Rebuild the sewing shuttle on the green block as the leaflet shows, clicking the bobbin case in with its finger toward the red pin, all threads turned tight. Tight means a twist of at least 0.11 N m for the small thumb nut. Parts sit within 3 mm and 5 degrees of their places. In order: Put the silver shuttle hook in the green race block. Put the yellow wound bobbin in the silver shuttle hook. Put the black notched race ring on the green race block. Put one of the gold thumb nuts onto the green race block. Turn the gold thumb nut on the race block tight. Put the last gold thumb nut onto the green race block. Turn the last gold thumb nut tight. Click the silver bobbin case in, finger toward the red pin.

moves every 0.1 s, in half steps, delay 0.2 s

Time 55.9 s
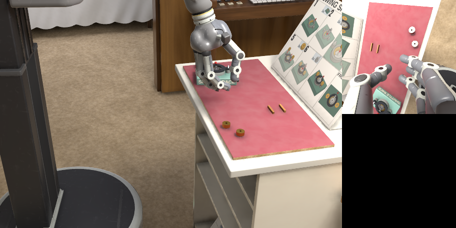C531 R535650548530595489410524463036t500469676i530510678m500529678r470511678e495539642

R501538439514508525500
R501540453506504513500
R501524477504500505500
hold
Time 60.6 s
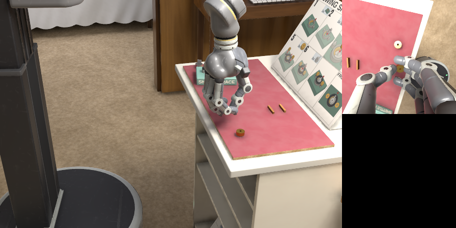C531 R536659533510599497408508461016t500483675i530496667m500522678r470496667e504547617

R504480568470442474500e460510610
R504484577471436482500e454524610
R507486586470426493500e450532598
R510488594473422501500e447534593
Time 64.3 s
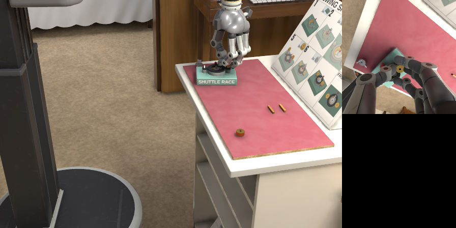C531 R544658603500600500565500424016t500482675i530496667m500521678r470496667e476565672

R501502502501596502500
R501502504500598500500t500502499
R501502502500598500500t500504499e513442483
R501502502500598500500e522408465
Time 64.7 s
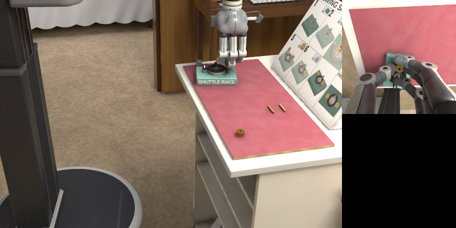C531 R544658603500600500502500400017t500479677i530496667m500520678r470496667e478559670

R503502501500596500500e524396452
R503500501500594500500e520420453
R503500501500594500500t500502499
R503500501500594500500t500503498
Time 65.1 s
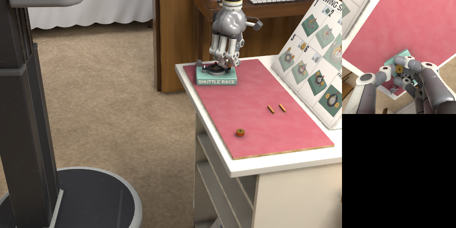C531 R545659603500600500433500426017t500480677i530496667m500520677r470496667e482541663

R502500499500594500500t500505497
R504500499500594500500t500506497
R504500499500594500500t500507497
R501500497500594500500t500508497e503502497
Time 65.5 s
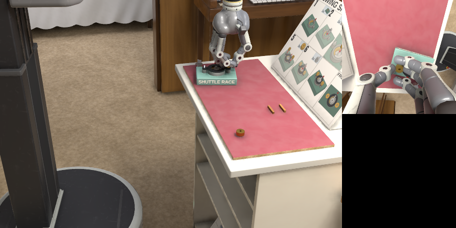C531 R545658603500600500401500489017t500480676i530496667m500520678r470496667e484535659

R501500497500594500500
R501500497500594500500
R499498498500596500500
R499498498500596500500
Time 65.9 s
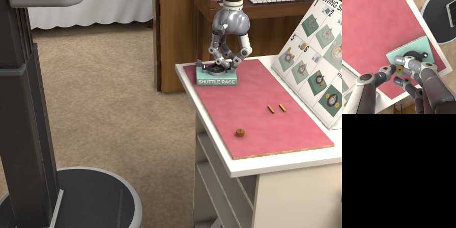C531 R545658603500600500419500558016t500481675i530496667m500521678r470496667e484535659

R499500498500596500500e500500500
R497500499500594500500
R497498499500592500500
R497498499500592500500
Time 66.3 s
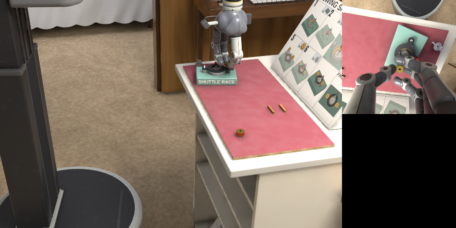C531 R544658602500600500480500598016t500481675i530496667m500521678r470496667e484534658

R497500499500594500500e499500503
R497500499500594500500
R498498501500592500500
R498498501500594500500
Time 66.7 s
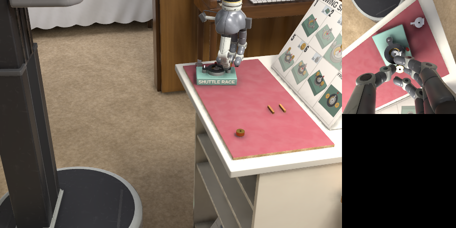C531 R544658602500600500550500587016t500481675i530496667m500521678r470496667e484533658

R498498501501594502500e499502503
R498498501501592502500
R499500503500592500500
R498500501500582500500
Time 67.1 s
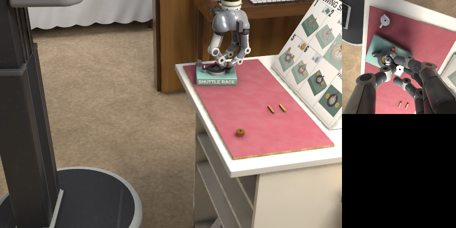C531 R544658603500600500595500531016t500481675i530496667m500521678r470496667e484532658

R498498501500546500500
hold
hold
Rt500494500m500501500
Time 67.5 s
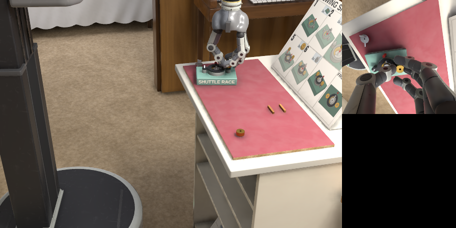C531 R544658603500600500597500476016t500481675i530496667m500521678r470496667e484532657

Rt500489500m500507500
Rt500489499m500507499
R500500500t500493500m500507499
Rt500500501m500501500
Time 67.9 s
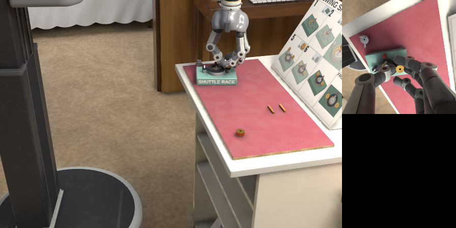C531 R543658603500600500597500476023t500477675i530496667m500524678r470496667e484531657

Rt500503501m500499501
Rm500497501
Rt500503500
Rm500499500
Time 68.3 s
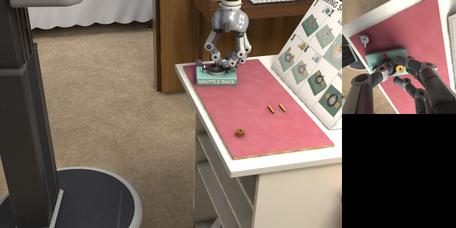C531 R543658603500600500597500476032t500472676i530496667m500528678r470496667e484532657

hold
hold
R500498500500460500500
R501494497500418500500e499502503
R501494497500406500500
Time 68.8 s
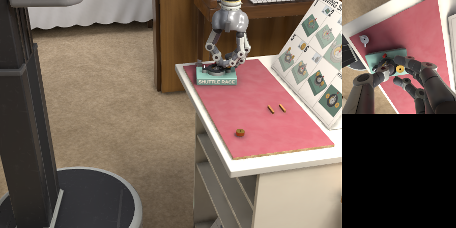C531 R543658603500600500598500481028t500475676i530496667m500527678r470496667e484532657

R499498498500406500500
R499500498500406500500
R501500497500406500500e501506502
R502500499500406500500
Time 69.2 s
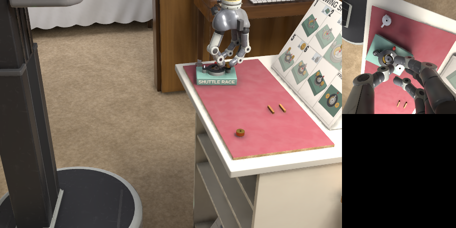C531 R544657603500600500586500551028t500475676i530496667m500527678r470496667e484531658

R502500499500406500500
R502500499500406500500
R502500499500406500500
R502500499500406500500e499506504
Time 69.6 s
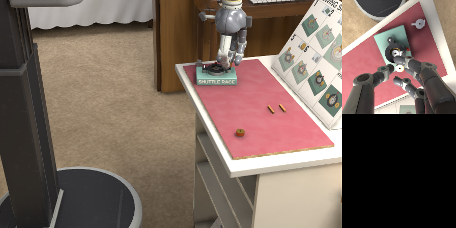C531 R544657602500600500530500595028t500475676i530496667m500527678r470496667e484532657

R500500500500406500500
R501500502500404500500
R502500499500406500500
R502500499499406498500e497506505
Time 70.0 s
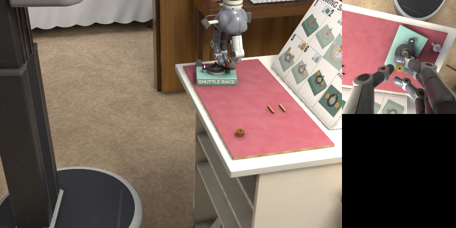C531 R544657603500600500458500591028t500475676i530496667m500527678r470496667e484533658

R501500502499406498500
R499498503500406500500
R501498502500406500500
R500500500500406500500e498508507
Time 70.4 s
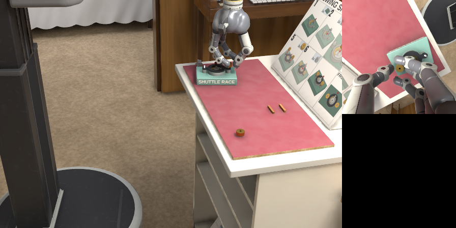C531 R545657603500600500408500539028t500475676i530496667m500527678r470496667e484534658

R501500502500406500500
R499500503500406500500
R499500503500406500500
R498500501500406500500
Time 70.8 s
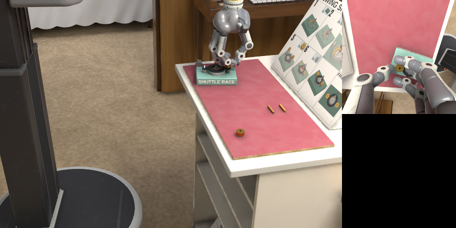C531 R545657603500600500405500467028t500475676i530496667m500527678r470496667e484534659

R499500503500406500500e496506508
R498500501500406500500
R498500501500406500500
R497500499502406499500e497506505
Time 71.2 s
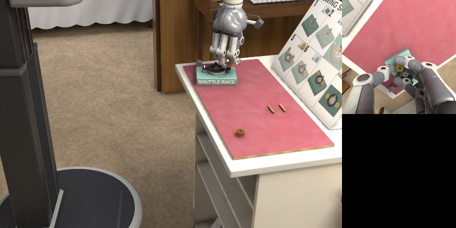C531 R545657604500600500452500412028t500475676i530496667m500527678r470496667e483535660

R497498499502406499500
R497498499500406500500
R497500499500410500500e492534521
R497502499500428500500e488560533
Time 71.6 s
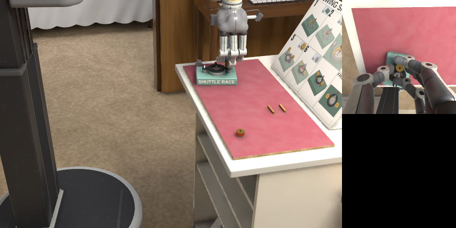C531 R544657603500600500523500403028t500475676i530496667m500527678r470496667e483536661

R501504502500444500500e489564529
R500504500500450500500e486564528
R499504496500452500500e487576523
R500502500502466499500e489562516
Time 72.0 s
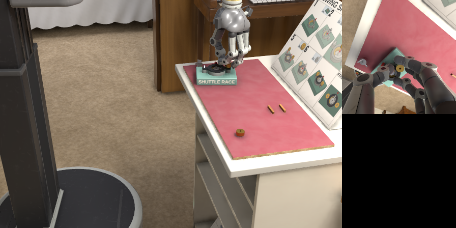C531 R544658603500600500569500428028t500475676i530496667m500527678r470496667e481546666

hold
hold
R499500498500500500500
R499500498
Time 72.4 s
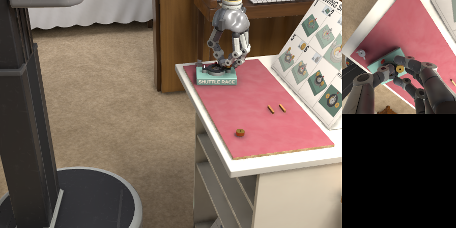C531 R544658603500600500582500443028t500475676i530496667m500527678r470496667e478558670

Rt500504500m500496500
Rt500506500m500491498
Rm500491497
Rm500490497
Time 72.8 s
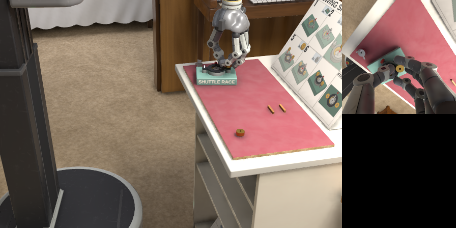C531 R544658603500600500583500444024t500477676i530496667m500525678r470496667e478558670

Rt500503500m500490497
Rt500505500
Rt500507499
Rt500508498
Rt500509497m500490496
Rt500509496
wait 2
R502500499500542500500
R503500501500584500500
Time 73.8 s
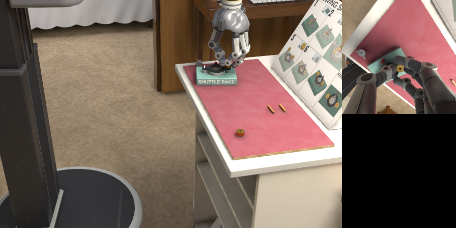C531 R544658603500600500583500444018t500482676i530496667m500523678r470496667e478558670

R503500501500598500500e510460486
R502500499500598500500e518426471
R502500499500596500500e522404457
R502498499498594501500e515428463
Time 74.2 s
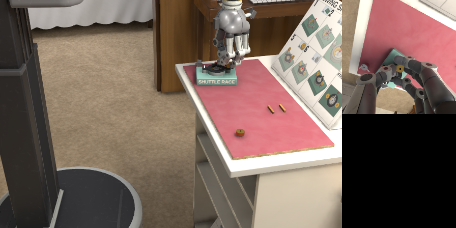C531 R544658604500600500544501410018t500482676i530496667m500523677r470496667e480552668

R502498499498592501500
R502498499498592501500
R501500497500592500500
R501500497500592500500
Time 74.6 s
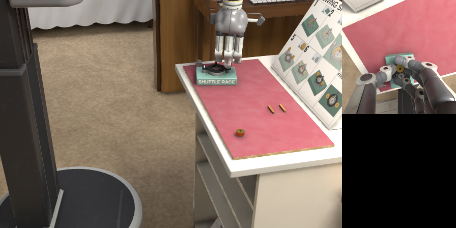C531 R544658604500600500473500404018t500481676i530496667m500523677r470496667e483537661

R501498497500594500500e500498500
R499498498500594500500
R499500498498592501500
R499500496500592500500
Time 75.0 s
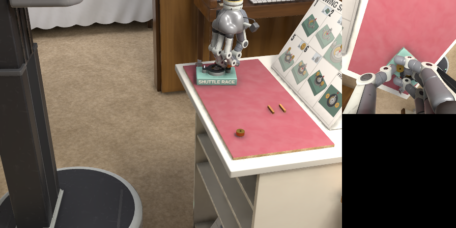C531 R545658603500600500416500446018t500481676i530496667m500523677r470496667e484536660

R497498497500594500500
R497498499500596500500e501500497
R497500499501596502500
R497498499501596502500
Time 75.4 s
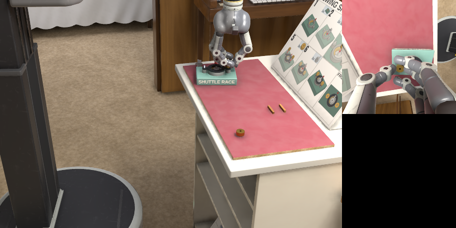C531 R545658603500600500401500516018t500481676i530496667m500523677r470496667e484534659

R497498499500598500500
R496498499500598500500e499500503
R496498499500596500500
R496500501500594500500
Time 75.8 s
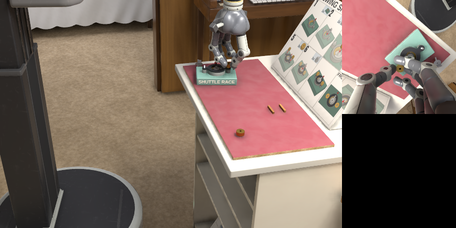C531 R545658602500600500439500579018t500481676i530496667m500523677r470496667e484534658

R496498501500594500500
R498498501501592502500
R498500501503592501500e501500497
R497498503502594499500
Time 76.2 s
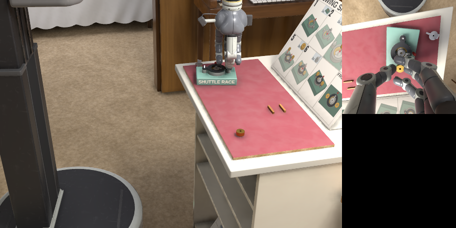C531 R544658602500600499509501600018t500481676i530496667m500523677r470496667e484533658

R497498503500594500500
R499500503500592500500
R499498503500592500500
R499498503500592500500e499500503
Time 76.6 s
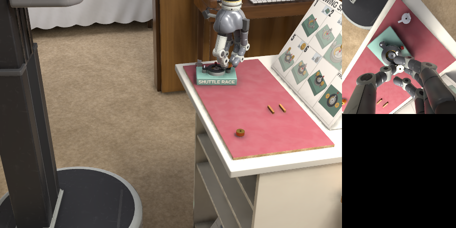C531 R544658602500600500573500569018t500481676i530496667m500523677r470496667e484532658

R501498502500592500500
R501498504500592500500
R501498502500590500500
R501498502500556500500
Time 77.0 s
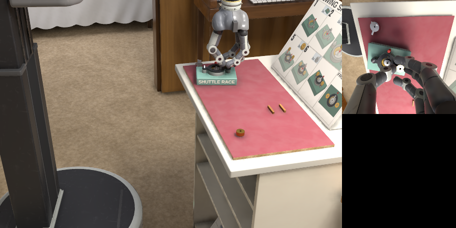C531 R544658603500600500600500504018t500481676i530496667m500523677r470496667e484532658

R500498500500520500500
R500498500
hold
hold
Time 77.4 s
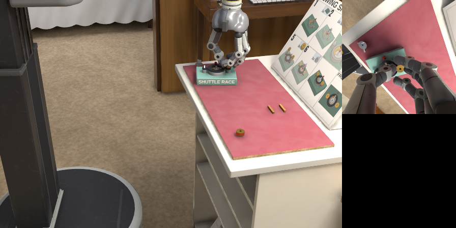C531 R544658603499600500592500461018t500482676i530496667m500523677r470496667e484531657

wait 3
R500496500
hold
hold
Rt500493500m500505500
Rt500491500m500506500
R500498500t500492499m500505499
Rt500494500m500503500
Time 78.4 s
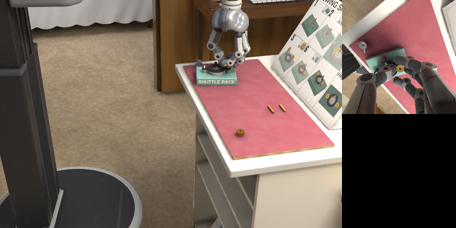C531 R544658603499600500592500461019t500481676i530496667m500524677r470496667e484531657

Rt500499500m500500501
Rt500502500m500499501
hold
hold
Rm500499500
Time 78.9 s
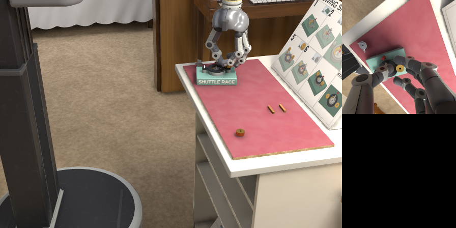C531 R544658603500600500592500461030t500474675i530496667m500528678r470496667e484531657

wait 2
R501498497502460499500e499504503
R501496497502420499500
R499496498500408500500
R499498498499408498500
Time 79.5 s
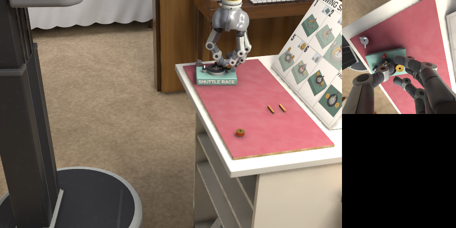C531 R544657603500600500598500482028t500475675i530496667m500527678r470496667e484532657

R499500498500408500500
R502500499500406500500e501506502
R502500499500404500500
R502500499500404500500
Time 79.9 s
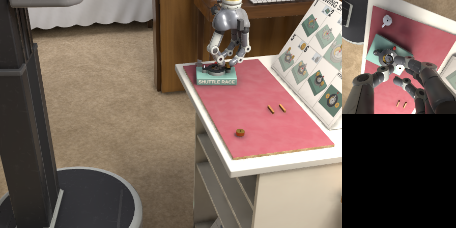C531 R544657603500600500586500551028t500475675i530496667m500527678r470496667e484531657

R501500497500404500500
R501500497500404500500e499506504
R502500499500404500500
R503500501500404500500
